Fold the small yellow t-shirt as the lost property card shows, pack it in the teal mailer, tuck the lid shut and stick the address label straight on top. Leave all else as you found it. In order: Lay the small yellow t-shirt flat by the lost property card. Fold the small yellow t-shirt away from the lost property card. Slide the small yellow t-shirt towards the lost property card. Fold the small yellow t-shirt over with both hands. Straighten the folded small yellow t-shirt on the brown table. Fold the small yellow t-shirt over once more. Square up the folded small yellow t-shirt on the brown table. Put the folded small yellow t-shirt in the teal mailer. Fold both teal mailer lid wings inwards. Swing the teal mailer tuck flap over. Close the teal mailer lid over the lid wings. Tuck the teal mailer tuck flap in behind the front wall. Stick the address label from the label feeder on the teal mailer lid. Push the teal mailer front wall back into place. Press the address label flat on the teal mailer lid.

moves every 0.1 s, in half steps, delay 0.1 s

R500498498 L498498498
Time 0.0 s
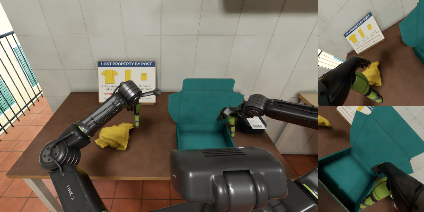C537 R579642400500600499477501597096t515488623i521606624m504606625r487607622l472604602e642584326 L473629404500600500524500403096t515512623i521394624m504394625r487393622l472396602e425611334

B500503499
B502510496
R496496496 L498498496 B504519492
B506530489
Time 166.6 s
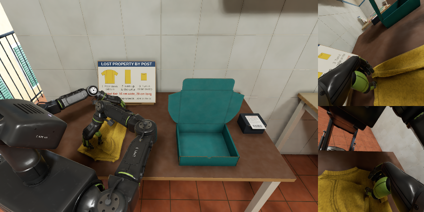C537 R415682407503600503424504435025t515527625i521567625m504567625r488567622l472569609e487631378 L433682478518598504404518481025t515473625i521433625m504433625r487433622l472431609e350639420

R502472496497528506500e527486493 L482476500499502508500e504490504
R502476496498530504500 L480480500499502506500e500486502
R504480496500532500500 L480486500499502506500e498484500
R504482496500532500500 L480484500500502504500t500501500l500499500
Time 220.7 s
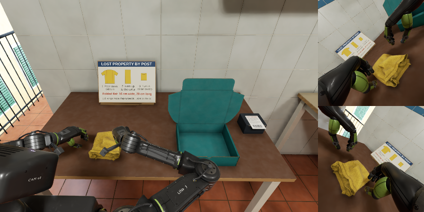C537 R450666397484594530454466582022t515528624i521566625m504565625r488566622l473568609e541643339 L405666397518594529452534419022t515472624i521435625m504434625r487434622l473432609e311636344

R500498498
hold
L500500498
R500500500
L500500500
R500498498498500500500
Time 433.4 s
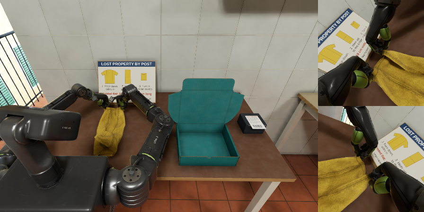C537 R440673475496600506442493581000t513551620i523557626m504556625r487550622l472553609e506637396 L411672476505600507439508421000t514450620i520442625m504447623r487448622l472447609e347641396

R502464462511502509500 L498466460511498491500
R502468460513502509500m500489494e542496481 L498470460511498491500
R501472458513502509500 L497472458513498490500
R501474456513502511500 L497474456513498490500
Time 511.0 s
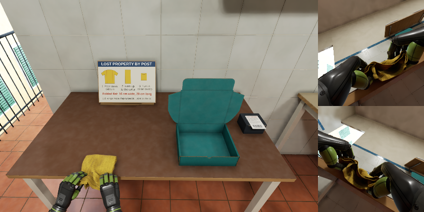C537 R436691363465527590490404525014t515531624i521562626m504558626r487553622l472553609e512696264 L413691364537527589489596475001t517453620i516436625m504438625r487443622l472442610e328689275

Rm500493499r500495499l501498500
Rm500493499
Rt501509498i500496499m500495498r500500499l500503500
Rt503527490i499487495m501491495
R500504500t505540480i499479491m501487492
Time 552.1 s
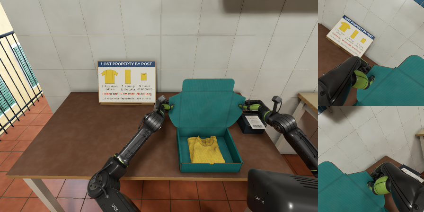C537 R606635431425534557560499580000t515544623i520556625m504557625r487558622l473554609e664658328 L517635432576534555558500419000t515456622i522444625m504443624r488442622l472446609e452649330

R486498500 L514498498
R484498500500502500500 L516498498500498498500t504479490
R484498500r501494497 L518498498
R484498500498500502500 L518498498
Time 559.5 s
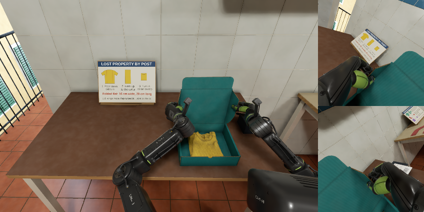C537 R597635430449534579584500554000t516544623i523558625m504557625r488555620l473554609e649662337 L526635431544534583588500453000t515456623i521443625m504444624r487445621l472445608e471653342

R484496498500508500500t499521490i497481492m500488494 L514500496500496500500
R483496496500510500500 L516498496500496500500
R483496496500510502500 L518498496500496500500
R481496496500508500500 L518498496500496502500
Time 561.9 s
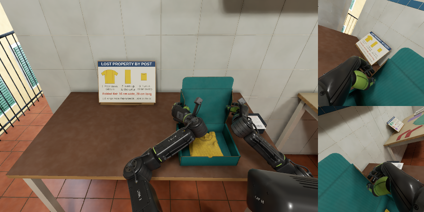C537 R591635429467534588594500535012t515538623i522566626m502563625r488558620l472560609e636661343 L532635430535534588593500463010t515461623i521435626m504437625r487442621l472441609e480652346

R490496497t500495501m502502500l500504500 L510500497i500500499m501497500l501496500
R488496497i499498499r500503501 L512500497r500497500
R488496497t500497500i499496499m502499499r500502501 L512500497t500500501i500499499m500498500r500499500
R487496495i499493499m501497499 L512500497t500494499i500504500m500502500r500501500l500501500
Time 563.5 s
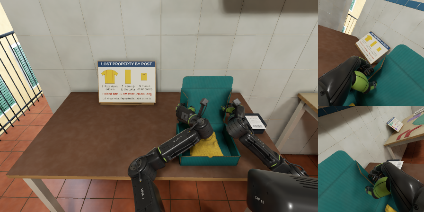C537 R586635428468533589594500534025t515529625i521570626m504567625r488566622l472568610e632661344 L537635429534534588593501464025t515473624i521431626m503434626r487434622l472432609e484652347

Ri500492499m500501500 Lm501500500
Rm500501500 L504498498i500508499
Ri499493498 Lm500499500
Ri499493498
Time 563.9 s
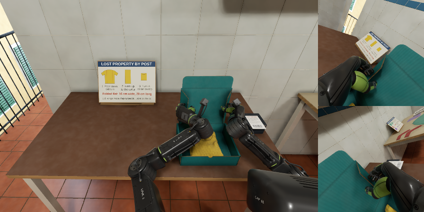C537 R586635428468533589594500534023t515528625i521567626m504566625r488566622l472568610e632661344 L537635429534534588593501464024t515473624i520433625m504435625r487434622l472432609e484652347

hold
Ri500496499 Li501504498
Rt500499500i500497499r500501500l500501500 Lm500499500r500499500l500499500
Ri500498499 L502498498i501503499
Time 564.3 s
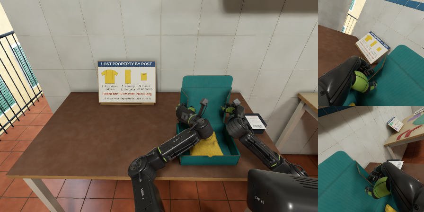C537 R586635428468533589594500534022t515528625i521564625m504566625r488566622l472568610e632661344 L537635429534534588593501464023t515473624i521436625m504434625r487434622l472432609e484652347

R502498498t500498500i500500499m500501500r500501500l500502500 L498498498t500501500i500501499m500499500
R506498499l500501500 L494498499500502500500i499500500
R508498499498498500500i501501500m500501500r500501500l500501500 L492498499t500502500i499499500m500499500r500499500l500499500
R510498497i501501500m500501500 L492498497t500501500i500498500
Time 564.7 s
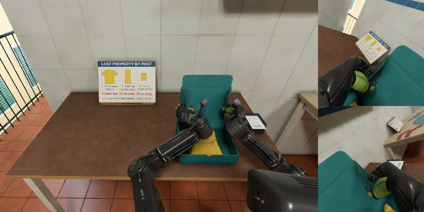C537 R586635428468533588594500534024t515527625i521564625m504567625r488567622l472569609e632661344 L537635429534534588593501463023t515473624i522436624m504433625r487433622l472431609e484652347

R510500497t500499500i500502500m500501500r500502500l500501500 L490498497498502500500t500501500i500498500m500499500r500499500l500498500
R510500499m500501500 L490498499i500498500m500499500r500499500
R510500499500498500500i500502500m500501500l500502500 L490498499500502498500t500501500i500498500m500499500r500499500
R510500499i500501500m500501500 L492500499m500499500
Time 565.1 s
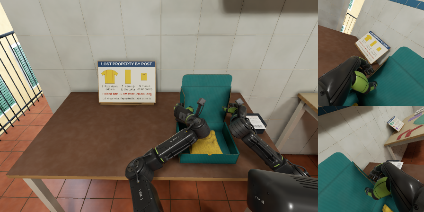C537 R589635428467534588594500535027t514526625i521568625m504568625r488569622l472570609e634661343 L535635429535535587593500462027t515474624i521433625m504432625r487431622l472429609e482653346

R510498497 L492498499500502500500i500499501
R508498497 L492498499
R506498497t501499500 L494498497
Ri500500501
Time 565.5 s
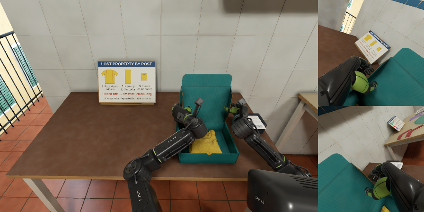C537 R591635428466534588593501536029t514525625i521569625m504569625r488569622l472572609e636662343 L533635429537534586592500461029t515475624i521430625m504431625r487431622l472429609e480653346

L500496498
Ri500499500
Li500502499
hold
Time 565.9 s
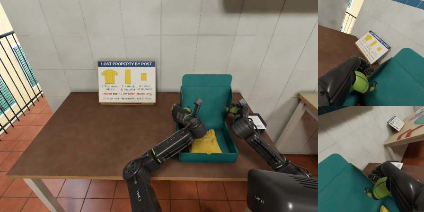C537 R591635428466534588593501536030t515524625i521570625m504569625r488569622l472572609e636662342 L532635429537535586592500461030t515475624i521430626m504431625r487431622l472429609e479653345

Ri500498500 Li500503499
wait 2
R508490483497494494500i499497500 L492496483500506500500t500502500i499501500m500498500r500498500l500498500e479498492
R515484470495488491500 L485496470500512500500t500504500i499499500m500496500r500496500l500496500e462502484
R516476462494482487500i500498499 L476496464502516500500i500498500e447506476
R512472464492480485500 L474496469502520500500t501504500i500496500m500497500r500496500l500496500
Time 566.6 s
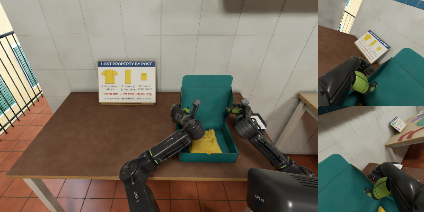C537 R593634425464537585592498540029t515524625i520569626m504569625r488569622l472572609e640661342 L531635426540535585590500457032t514477624i520430625m504429625r487429622l472427609e475653344

R509468473490478481500e538468496 L471498477500524500500m500498500
R506466479488476479500i500501500 L470496483500526500500t500503500i500496500m500497500r500497500l500497500
R502464482488476479500i500502501 L470498487500528500500t500502500m500498500
R500464484488476479500 L473498489500528500500t500503500i501497500m500497500r500498500l501498500
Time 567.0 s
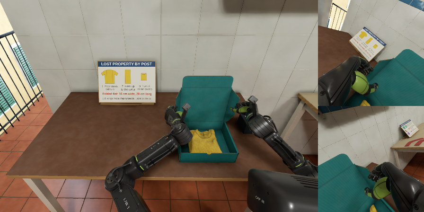C537 R595628419456548576583490554029t515524625i521567625m504569625r488569622l472572609e647655340 L526635421554534577582500443040t515480624i520426625m504426625r487425622l472423609e462654337

R498464486489478477500i500501500 L475496489500528500500
R497464488489478477500 L479496490500526500500t500503500i500498500m500498500r500498500l500498500
R495464489488476479500 L479496492500526500500l500498500
R495464491488476479500 L479498494500528500500t500503500i500498500m500498500r500497500l500497500
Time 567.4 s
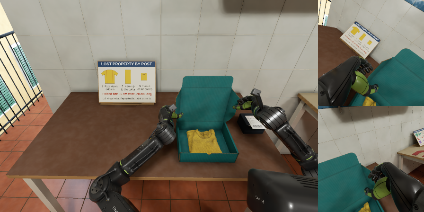C537 R594622416454562563570482569030t515524625i521569625m504569625r488569622l472572609e650647342 L521634418568534565569500427045t515483624i521423625m504423625r487423622l473421609e452653328

R493464493488478479500 L479496494500528500500t500502500i500498500m500498500
R491464495488478479500 L479496496500526500500t500502500i500497500m500497500r500497500l500498500
R489464495489478477500 L481496496502526500500e471474475
R490464497491478475500 L482498498502528500500t500502500i500498500m500498500r500498500l500498500e475474479
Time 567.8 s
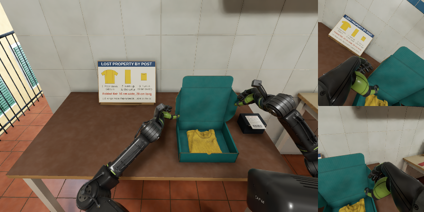C537 R592615414455575549554480581030t515524625i521569625m504569625r488569622l472572609e649638344 L517634417580534549553500415050t515486624i521421625m504421625r487420622l473418609e445650322

R490464499493480475500 L482498498500530498500
R488462503493484473500 L484496500500530498500t500502500i500498500m500498500r500498500l500498500
R485464508495484470500 L484498502500530500500
R483464510495484470500 L482496504502530500500t500502500i500498500m500498500r500498500l500498500
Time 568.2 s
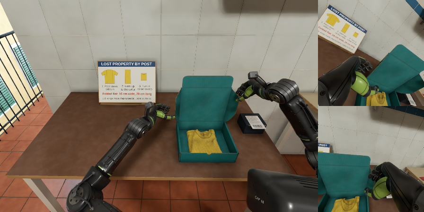C537 R590608414464585538537476590030t515524625i521569625m504569625r488569622l472572609e645627346 L514635417589533531533499406054t515488624i521419625m504419625r487418622l472416609e440645318

R483466512495484472500 L487496506502530498500
R481464514495484472500 L489498505500530498500t500502500i500498500m500498500r500498500l500498500
R480464516495484470500 L491496505502532498500
R480464518495486470500 L491496505502532498500t500502500
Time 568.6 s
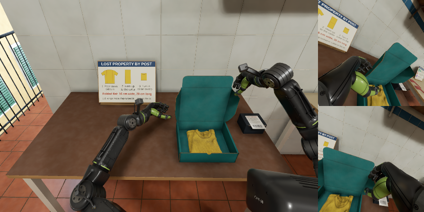C537 R587601417479593530521474594030t515524625i521569625m504569625r488569622l472572609e638616348 L510635417594532511512499401058t515489624i521417625m504417625r487416622l472414609e443647321

R482468518497486474500 L491498507502528500500i500499500m500499500
R484472516498488478500 L493496507502524500500r501499500l500499500
R487478513498490484500 L496496504502518500500
R491482509499494488500 L500496502500514500500r500499500
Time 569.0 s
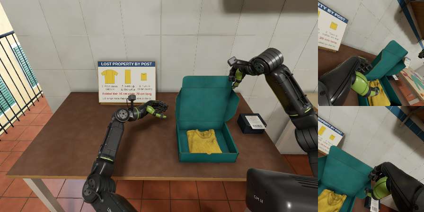C537 R583595421496597525505475597030t515524625i521569625m504569625r488569622l472572609e627605347 L508634419595531491491500400061t515491624i521415625m504415625r487415622l472413609e450648328

R496490504499496494500
L502496498500502500500
R502498498502500500500
hold
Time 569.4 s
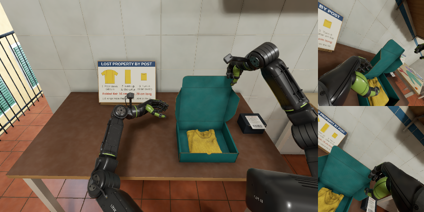C537 R581593423500597524500476597030t515524625i521569625m504569625r488569622l472572609e623601347 L507634419594531485484500401061t515491624i521415625m504415625r487414622l472412609e452647331

hold
hold
R504498496 L504498498
R506498495
L504498498
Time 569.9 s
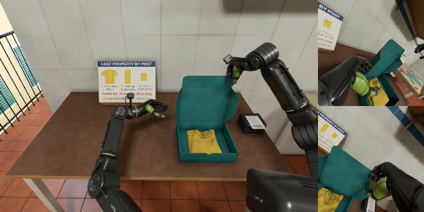C537 R581593423501597524501476597030t515524625i521569625m504569625r488569622l472572609e623601347 L507634419594531485484500401061t515491624i521415625m504415625r487414622l472412609e452647331

hold
hold
hold
B504500500
B514500500
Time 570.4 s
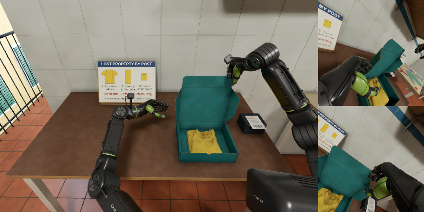C537 R582593423501597524501476597030t515524625i521569625m504569625r488569622l472572609e623602347 L507634419594531485484500401061t515491624i521415625m504415625r487414622l472412609e453647331

B527500499
B537500499
B542500499
B541500500
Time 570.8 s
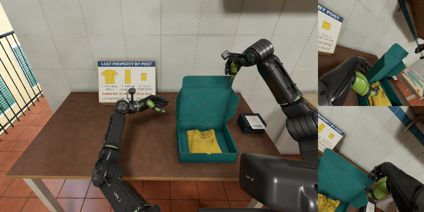C537 R582593435501597525501475597030t515524625i521569625m504569625r488569622l472572609e623602357 L508634431594531485484500401061t515491624i521415625m504415625r487414622l472412609e453647342

B533500500
R502492486 B521500500
hold
hold
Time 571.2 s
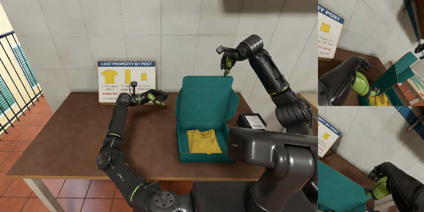C537 R582593448501597524501476597030t515524625i521569625m504569625r488569622l472572609e624602371 L508635445594531485484500401061t515491624i521415625m504415625r487414622l472412609e452647356

hold
L502500502
hold
hold
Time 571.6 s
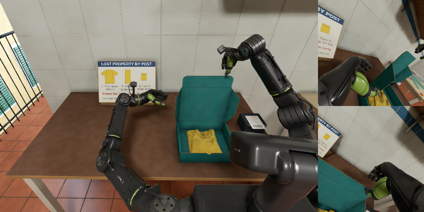C537 R582592446501597525501475597030t515524625i521569625m504569625r488569622l472572609e624602371 L508634443594531485484500401061t515491624i521415625m504415625r487414622l472412609e453647356

hold
hold
hold
hold
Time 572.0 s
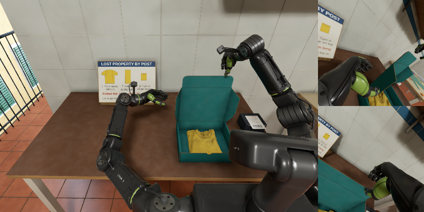C537 R582593447501597524501476597030t515524625i521569625m504569625r488569622l472572609e624602371 L508634443594531485484500401061t515491624i521415625m504415625r487414622l472412609e453647356

R498502498502500500500
R492508499504500500500t500502499r500499500l500499500
R488512497506500501500t500501500i500499500m500499500
R486514498506500501500i500501500m501500500r500498500l500498500
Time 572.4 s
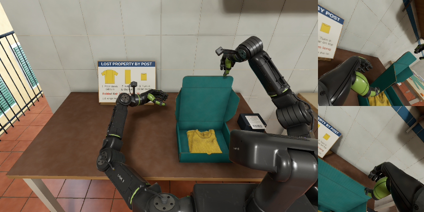C537 R581594447501597526501474597029t515525624i521569625m504569625r488569622l472571609e624603371 L508634444594531485484500401061t515491624i521415625m504415625r487414622l472412609e453647356

R487518495508500501500t500507499i500497500m500498500
R489520495508500499500t500503500i500496500m500497500r500497500l500497500
R493520495506500499500t501512497i500494499m500497499
R495522494t500501500i500496500m500496500r500497500l500496500
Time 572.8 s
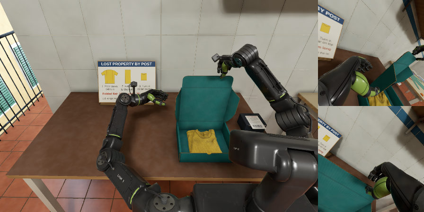C537 R578598447501595532501468595022t515530624i521566625m504567625r488566622l472569610e626607373 L508634443594531485484500401061t515491624i521415625m504415625r487414622l472412609e453647356

R497524494502500502500t500506499i500497500m500498500
R500524496504500502500t501514496i500492498m500496499r500498500l501497500
R502518496t500502500i500498500m500499500
R502512496t501512496i500493498m500495499
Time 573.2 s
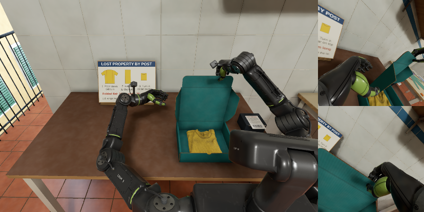C537 R577604446500594534501466594005t516540622i521559624m504563624r488564622l472565610e628612374 L508634443594531485484500401061t515491624i521415625m504415625r487414622l472412609e453647356

Rt499489503i500504501m500500501
Ri500503501
Rt499487504i500505502
Rt499495501i500502501
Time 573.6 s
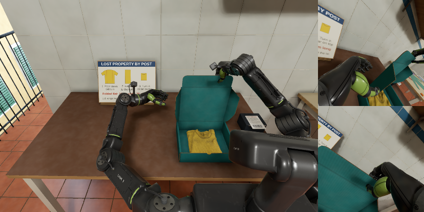C537 R577605446500594534501466594011t516535623i521561625m504562625r488563622l473565610e629613374 L508634443594531485484500401061t515491624i521415625m504415625r487414622l472412609e453647356

Rt499500500i500499500r500497500l500498500
Rt501510497i500495498m500497499
Rt500503500i500497500m500497500
Rt501511497i500494498m500497499
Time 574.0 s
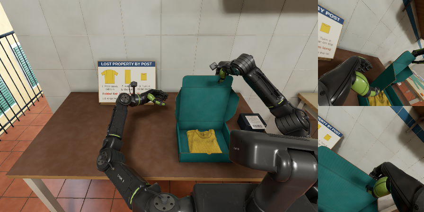C537 R577605446500594534501466594010t515535623i521560625m504561625r488561622l473563610e629613374 L508634443594531485484500401061t515491624i521415625m504415625r487414622l472412609e453647356

Rt502520492i499490496m500495498l500499500
Rt500497500i500501500m500501500
Rt500503499i500497500m500499500r500494500l500494500
Rt502515494i500489497m500495499
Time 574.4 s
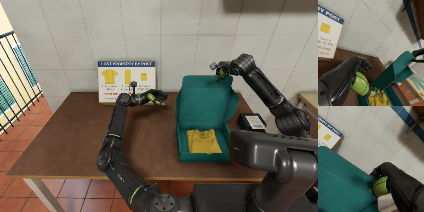C537 R577605446500594534501466594003t516540622i521558624m504559624r488560622l473562610e629613374 L508634444594531485484500401061t515491624i521415625m504415625r487414622l472412609e453647356

Rt504528486i499484494m500492497
Rr500494498l501496499
R502498498502502500500t504527486i499485493m500494497r500494497l501495498
Rm501493497r501494497
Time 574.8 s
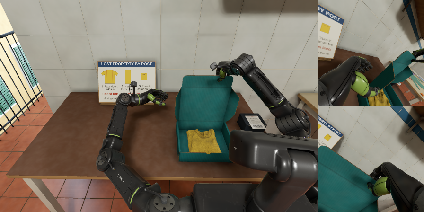C537 R577605446500594534501466594000t516543621i520555624m504556624r487555622l472559610e629613374 L508634443594531485484500401061t515491624i521415625m504415625r487414622l472412609e453647356

Rl501497499
R504498498t503526486i499482492r501497499
R504498498500500500500l500501500
hold
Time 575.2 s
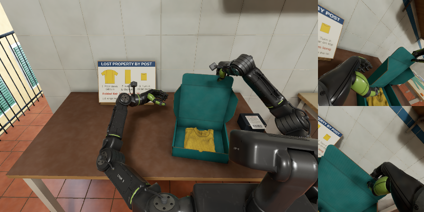C537 R577605446501594534501466594000t516544621i517556624m505555624r488553621l473556609e629614374 L508634443594531485484500401061t515491624i521415625m504415625r487414622l472412609e453647356

hold
hold
Ri503481491r500498499
R502498496504500500500
R502498496508500501500t502525487
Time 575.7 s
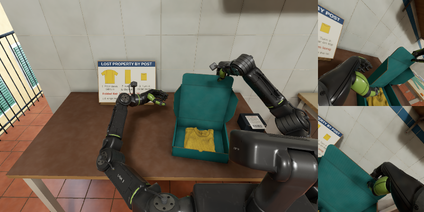C537 R577605446501594534501466594000t516544621i519556625m505555624r488553621l473556608e629614374 L508634443594531485484500401061t515491624i521415625m504415625r487414622l472412609e453647356

R502498496508500501500t497526486i493483492
R504498496510500501500
R503498494512500499500
R501498494512500499500t500524487i500480491l501499500
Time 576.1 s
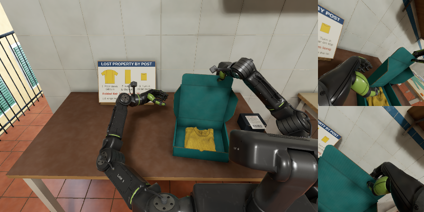C537 R577605446500592540501460592000t517544621i520556625m505555624r488554621l472557609e631615374 L508634443594531485484500401061t515491624i521415625m504415625r487414622l472412609e453647356

R501498494512500501500
R501500494512500501500
R503500494512500501500
R503498494512500501500t502524487i504479490m500493496l499500500
